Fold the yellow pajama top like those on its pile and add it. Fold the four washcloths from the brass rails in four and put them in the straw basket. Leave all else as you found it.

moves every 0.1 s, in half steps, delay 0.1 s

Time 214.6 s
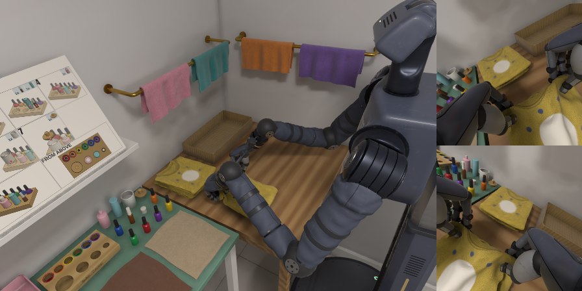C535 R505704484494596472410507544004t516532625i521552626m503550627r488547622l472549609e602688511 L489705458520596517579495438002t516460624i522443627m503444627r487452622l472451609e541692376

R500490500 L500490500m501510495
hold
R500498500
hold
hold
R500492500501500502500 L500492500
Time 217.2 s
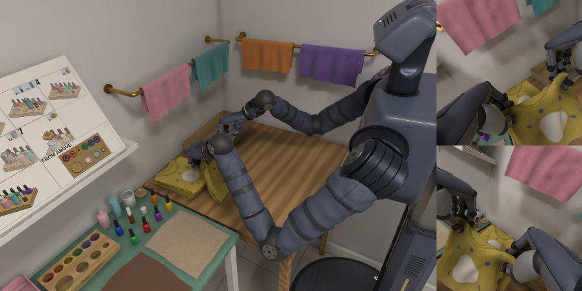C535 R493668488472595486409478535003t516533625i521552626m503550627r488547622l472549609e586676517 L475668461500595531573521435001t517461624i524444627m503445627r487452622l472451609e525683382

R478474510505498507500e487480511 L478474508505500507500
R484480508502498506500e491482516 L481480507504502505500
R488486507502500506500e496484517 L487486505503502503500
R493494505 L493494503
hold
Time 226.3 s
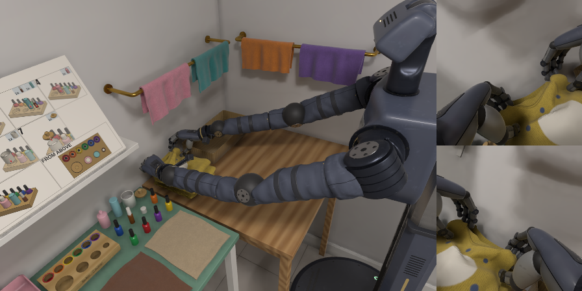C535 R439699521445583496419448528035t515521624i521572624m504571625r488569621l472571609e563656507 L422700492477583550564552444034t515478624i521428625m504430625r487431621l472429609e512658411

R502488499t501514498i500498499m500498499l500498500 L501488502t501491499i500501500r500503500l500503500
R502488499t502521495i500493498m500496498r500498500l500497500 L502488499t502480497i500505499m500503499
R502488499t502516496r500498500 L504488499t503472493i499511497m500506498
R502488499t501506499i500497500m500498500r500498500l500498500 L504486499t502480494r500502500l501502500
R502486499t499497502i500500501r500497500l500498500 L502488499t500494498i500504499m500504499r500503500l501503500
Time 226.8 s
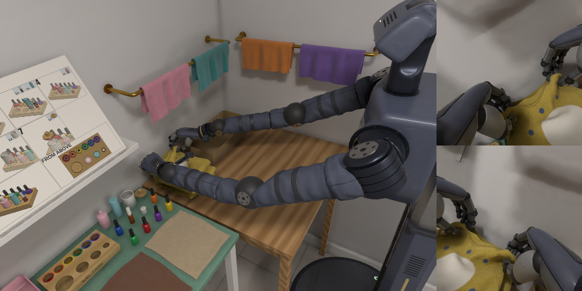C535 R439696520443582496420446528010t516541620i521565624m504567624r487567621l472569609e564657509 L422698492476583551564552444007t517458620i521437623m504435624r487433621l472431609e512660409

R502486499t499494502i500501501r500497500l500497500 L502486499t499505503i500499501m500501501r500504500l500504500
R502488499t499495502m500499501r500497500 L502486499t499508504i500497501
R504488499t500496501i500501500l500498500 L501488497t499508503i500497501r500503500l500502500
R504486499t500497501 L504488499t499506502i500498501l500502500
R504488499r500499500l501498500 L504488499t499504501r500502500l500502500
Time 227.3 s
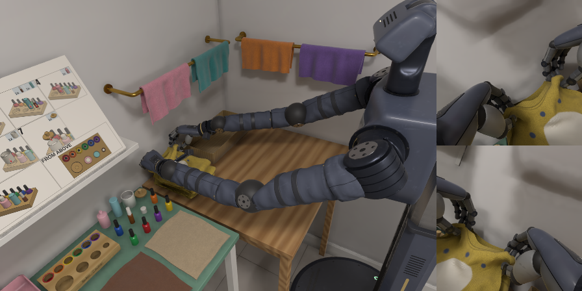C535 R440693520443582496420446527017t515534623i521567625m504566625r487563621l472565609e566658510 L422694492476583551564552444012t516463622i521436624m504436624r487438621l472436609e512661407

R504488499t500498501 L504488499t500503501i500499501
R503490497 L503488497t500503501m500500501
R503488497t500499500 L505488496
R505488496i500501501r500499500 L506488498
R506488498 L504488499r500501500l500501500
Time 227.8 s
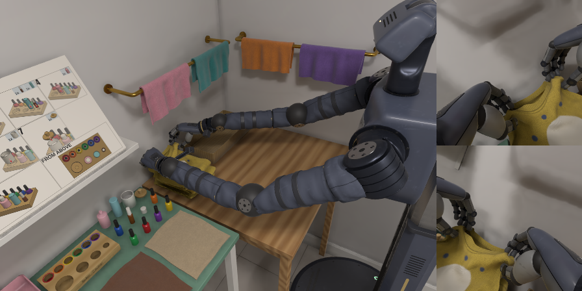C535 R441690519443582496420446528020t515532624i521567625m504566625r487562621l473563609e567659511 L424691491476583551564552444017t515468624i521434625m504436625r487440621l472438609e512663405

R504488499 L503488497
R504490499 L505490496
R503492497 L505494496
R503494497 L504494499
hold
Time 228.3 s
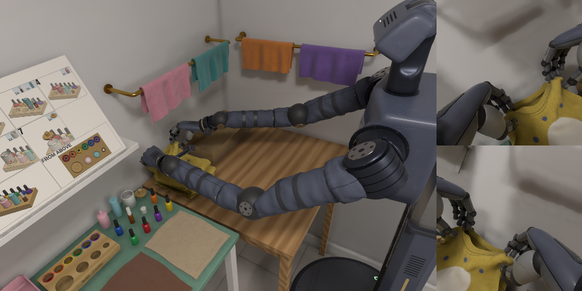C535 R442687519443582496420446527020t515531624i521568626m504566625r487561621l473563609e569660513 L425689490476583551564552444017t515468624i521434625m504436625r487440621l472439609e513664403

Lt500503501i500501500m500499500r500497500l500498500
Lt500508501i500497500m500494500r500490500l500491500
Rt500493501i500501500m500504500r500509500l500508500 Lt500507500l500491500
Ll500493500
R500498500 Lm500499500
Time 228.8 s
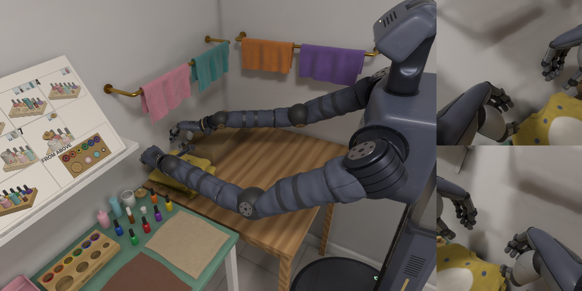C535 R442687519443582496420446528025t515528624i521569626m504568625r487566621l473568610e569661513 L425688490476583551564552444028t515475624i521432625m504431625r487431621l472430609e513665403

hold
hold
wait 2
R506500498499500496500t500504500i500495500m500495500r500496500l500496500 L506500498t500498500i500502500m500502500r500505500l500505500
R512500493498500494500 L512500498497500497500t501490498i500505499m500503499
R518500491499500492500t500505499i500498499m500499500r500496500 L519500495492498495500t500497500i500503500m500503500r500502500l500503500
